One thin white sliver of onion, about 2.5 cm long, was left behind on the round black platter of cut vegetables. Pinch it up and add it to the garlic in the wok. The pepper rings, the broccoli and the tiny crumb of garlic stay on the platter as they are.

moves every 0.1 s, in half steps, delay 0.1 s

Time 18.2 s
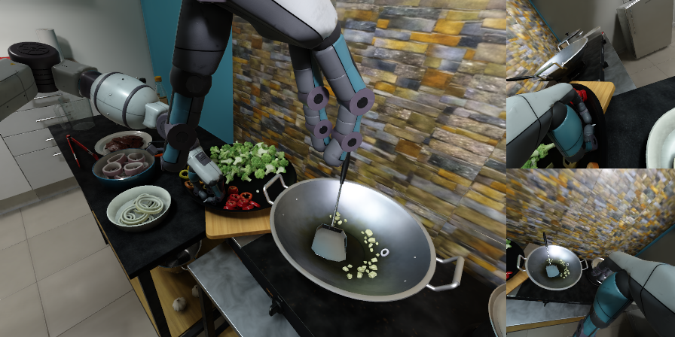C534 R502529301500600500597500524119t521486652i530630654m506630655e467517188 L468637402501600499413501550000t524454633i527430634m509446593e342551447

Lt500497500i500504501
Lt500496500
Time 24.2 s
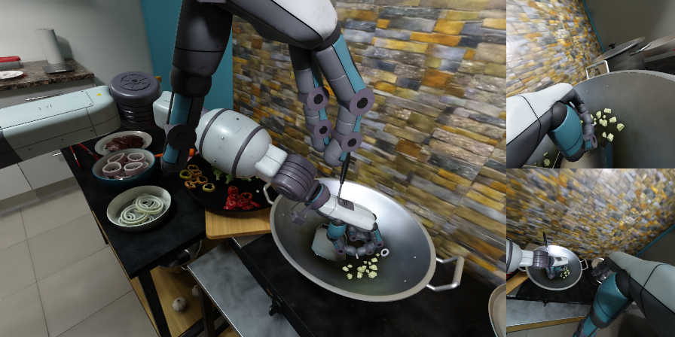C534 R503530301500600500597500524119t521486652i530630654m506630655e467517188 L568631351527595486405529510000t524452633i528434635m509445579e427562410

L501506503
L500498500
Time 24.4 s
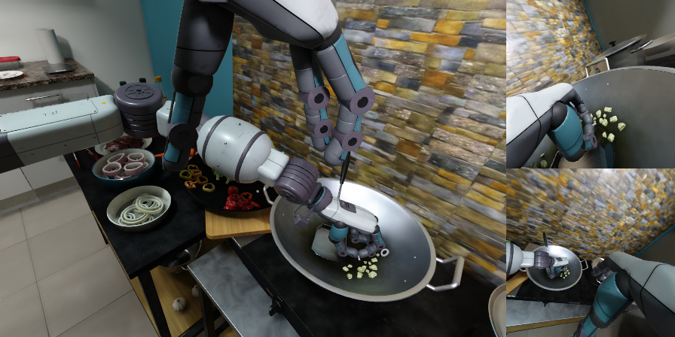C534 R503530302499600500597500524119t521486652i530630654m506630655e467517188 L570633352527595486405529510000t524452633i528434635m509445579e428567410

hold
hold
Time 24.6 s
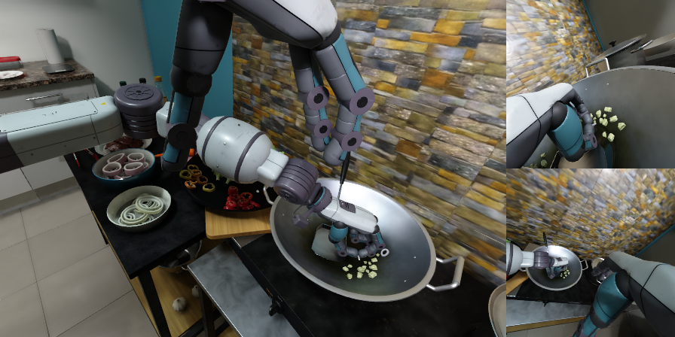C534 R502529301500600500597500524119t521486652i530630654m506630655e467517188 L570632351528595486405529510000t524452633i528434635m509445579e427567411

hold
L500500500t501494497i501505497
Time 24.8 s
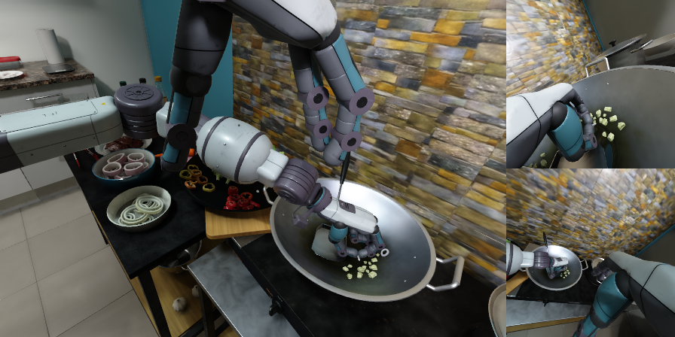C534 R502529301500600500597500524119t521486652i530630654m506630655e467517188 L570632351528595486405529510000t524452633i528434635m509445579e427568411

Lt500498499i500502499
Lt500501500i500499500
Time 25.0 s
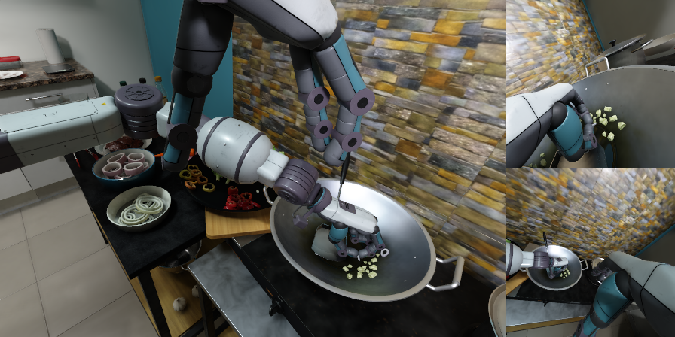C534 R503530301500600500597500524119t521486652i530630654m506630655e467517188 L570633352528595486405529510000t524452633i528434635m509445579e427568411

hold
Lt500502500i500498500
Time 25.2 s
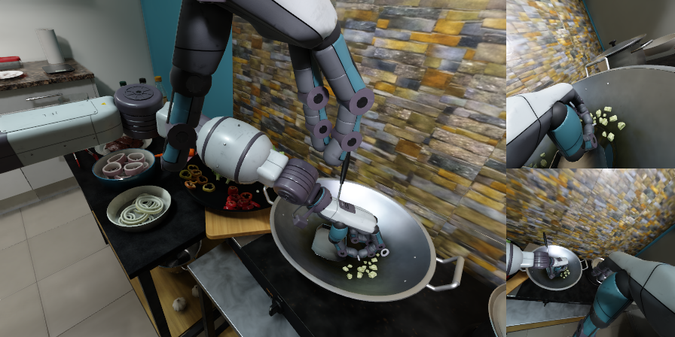C534 R502529301500600500597500524119t521486652i530630654m506630655e467517188 L570632351528595486405530510000t524452633i528434635m509445579e427568411

Lt500504500i499494500m500501506
Lt500508500i499491500m500502509
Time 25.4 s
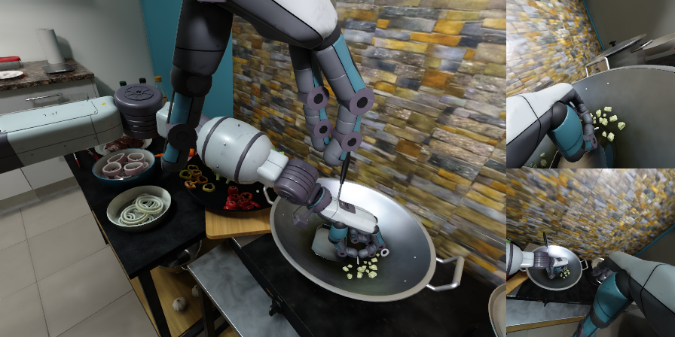C534 R503529301500600500597500524119t521486652i530630654m506630655e467517188 L570633351528595486405529510000t524453633i528433635m509445579e427568411

Lt500510500i498489500m500502509
Lt500511500i498489500m500500507
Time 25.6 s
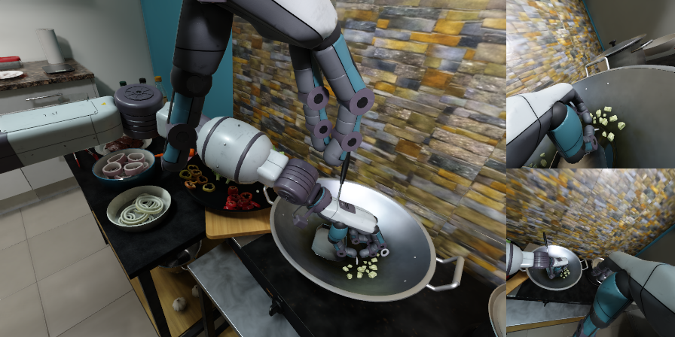C534 R502529301500600500597500524119t521486652i530630654m506630655e467517188 L570632351528595486405530510000t524457633i527428635m509446584e427568411

Li499492500m500499505
hold
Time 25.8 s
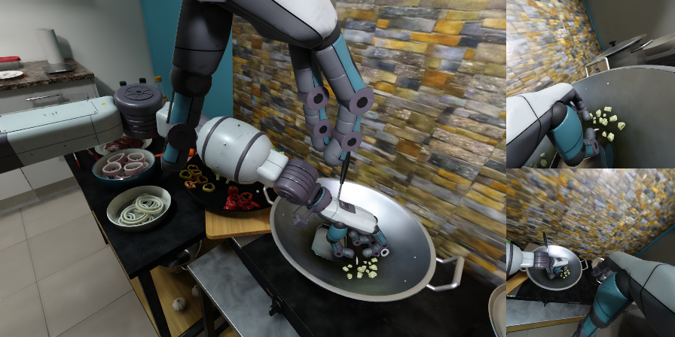C534 R502529301500600500597500524119t521486652i530630654m506630655e467517188 L570632351528595486405530510009t524463633i526421635m509447589e427568411

Li500498500
Lm500500501
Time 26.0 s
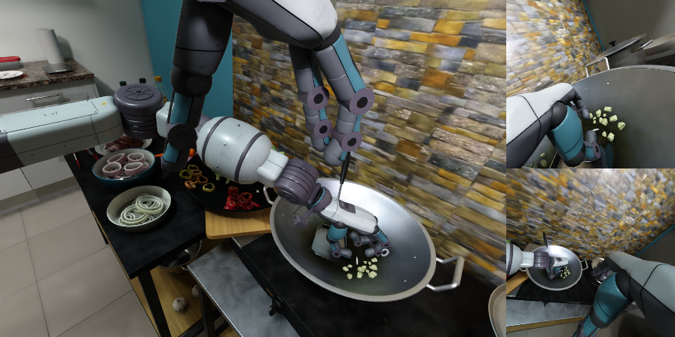C534 R503529301500600500597500524119t521486652i530630654m506630655e467517188 L570632351528595486405530510015t524467633i526417635m509446592e427568411

hold
L500498500
L500486500
L498468499
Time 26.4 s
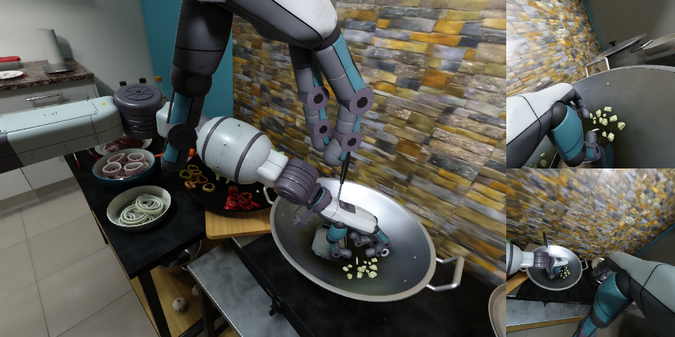C534 R502529301500600500597500524119t521486652i530630654m506630655e467517188 L570632351528595486405530510016t524467633i526417635m509446592e427567411

L496448500
L491436500e486472511
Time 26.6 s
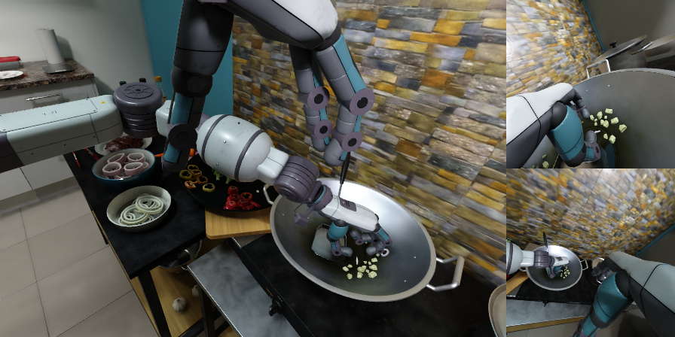C534 R503530301499600500597500524119t521486652i530630654m506630655e467517188 L570630351528595486405530510016t524467633i526417635m509446592e427566411

L483420503e482466516
L474412504e476458520
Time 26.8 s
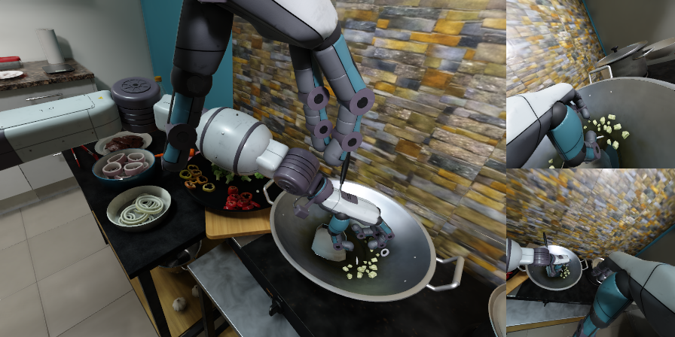C534 R503529301500600500597500524119t521486652i530630654m506630655e467517188 L569623351528595487405530510016t524467633i526417635m509446593e426563412

L463400505e466452526
L453404503
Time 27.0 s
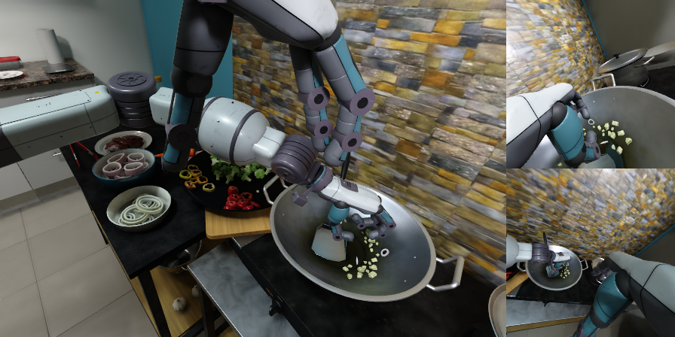C534 R503529301499600500597500524119t521486652i530630654m506630655e467517188 L567615352528595487405530510016t524467633i526417635m509446593e424559414

L449410506
L450424504
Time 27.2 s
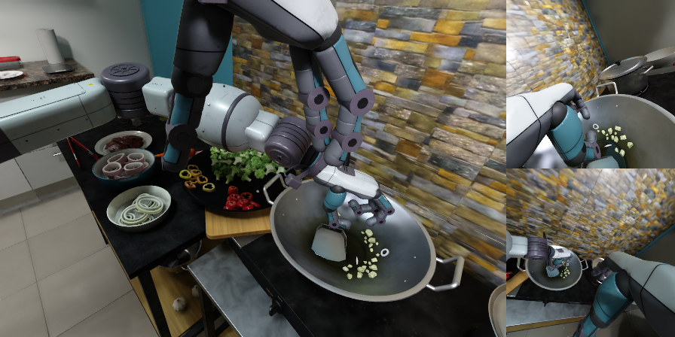C534 R503530301499600500597500524119t521486652i530630654m506630655e467517188 L562605352529595487405530510016t524467633i526417635m509446593e420554417

L456444504
L465460504
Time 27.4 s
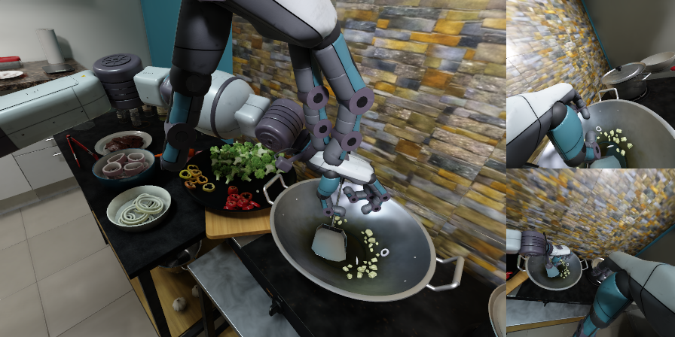C534 R502529301500600500597500524119t521486652i530630654m506630655e467517188 L557597353529595487405530510016t524467633i526417635m509446593e416550419

L481480503
hold
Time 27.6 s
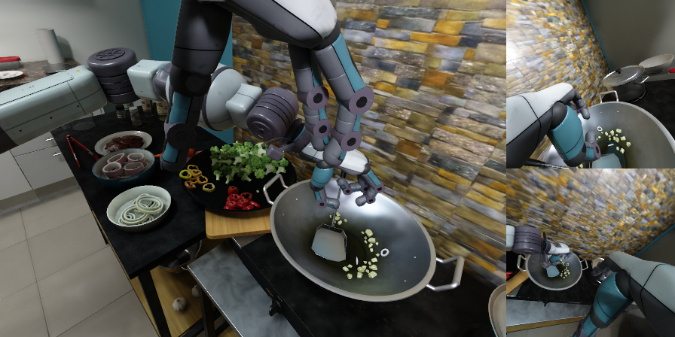C534 R502529301500600500597500524119t521486652i530630654m506630655e467517188 L553592353529595487405530510016t524467633i526417635m509446593e413547421

L500502500
hold
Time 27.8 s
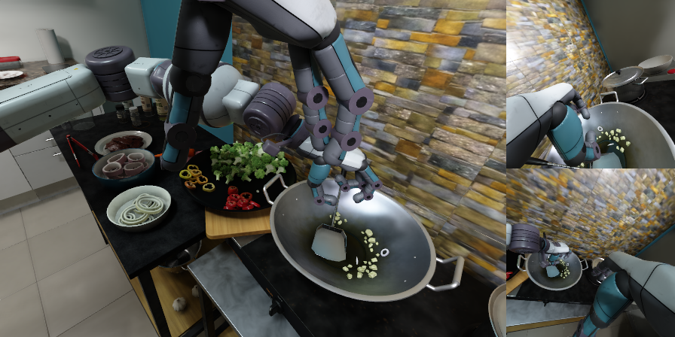C534 R502529301500600500597500524119t521486652i530630654m506630655e467517188 L552591353528595487405530510016t524467633i526417635m509446593e412547422

hold
hold
